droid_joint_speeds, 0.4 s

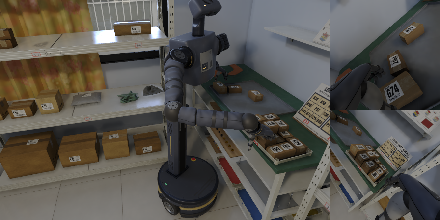R joints 56 49 -60 85 104 -62 -56, 559 -195 246, 3 13 -99, 23 96 14, 96, tips 15 -12 123, 21 106 124, 4 106 125, -13 107 122, -28 104 102. L joints -64 -2 71 96 80 -42 -33, -101 604 115, 0 0 -100, -58 -82 0, 85, tips 15 3 124, 21 -96 125, 4 -97 125, -13 -97 122, -28 -97 106. Torso joints 872. Base. Camera 807 -1077 940, -60 61 -52, 73 68 -4

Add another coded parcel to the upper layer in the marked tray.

[0.00, 0.00, 0.00, 0.00, 0.00, 0.00, 0.00, 0.00, 0.000, 0.000, 0.000, 0.000, 0.000, 0.000, 0.000, 0.000, 0.000, 0.000, 0.000, 0.000, 0.000, 0.000, 0.000, 0.28, 0.00, 0.04, -0.24, -0.09, -0.02, -0.23, 0.12, 0.000, 0.000, 0.000, 0.000, 0.000, 0.000, 0.000, 0.000, 0.000, 0.000, 0.000, 0.000, 0.000, 0.000, 0.000, 0.000, 0.000, 0.000, 0.000]
